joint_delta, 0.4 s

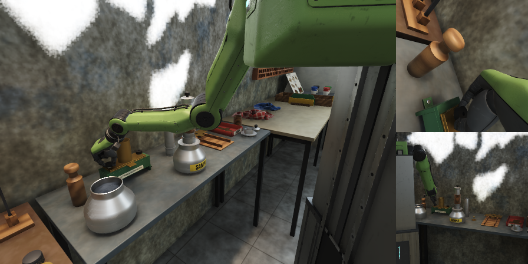R joints 18 17 68 -48 -6, 582 -357 98, 1 -34 -94, 100 0 1, 9, tips 12 30 124, 16 65 125, 7 44 67, -10 41 59. Torso joints 909. Base. Camera 179 321 480, 7 -94 -34, -100 -7 -2

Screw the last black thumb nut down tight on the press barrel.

R523510478456701491t510540479i506462481m500501496r500500498 B500500500
